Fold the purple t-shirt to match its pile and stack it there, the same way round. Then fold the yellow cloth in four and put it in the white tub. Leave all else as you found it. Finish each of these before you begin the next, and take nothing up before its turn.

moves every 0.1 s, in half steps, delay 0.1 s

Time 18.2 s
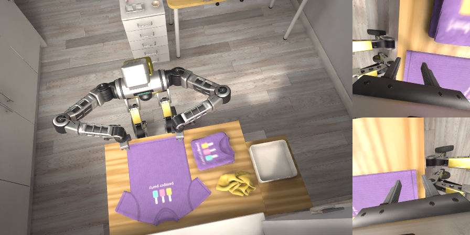C566 R408852363500600500477500597050e337784372 L489852377500600500513500401050e550792414

R506506501500510500500 L504506503500490500500
R502504500500504500500
R500502500500502500500
R500500500
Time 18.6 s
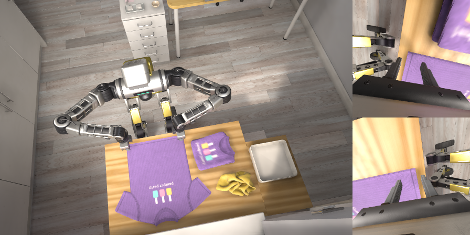C566 R408853363500600500482500598050e338784371 L489853377500600500518500402050e551792415

hold
R500500500
R500506500 L498506498
R500514498 L499514496500498502500
R500518498 L501520496
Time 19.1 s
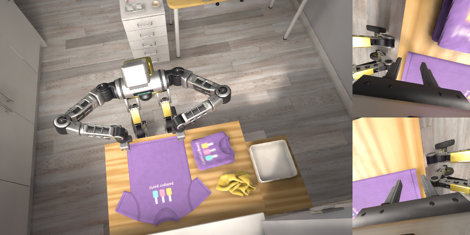C566 R408855363500600500482500598050e338785371 L489855377500600500518500402050e550793414

R501518496 L501520496
R500518498 L499518496
R500514498 L499514496
R500508498 L500508498
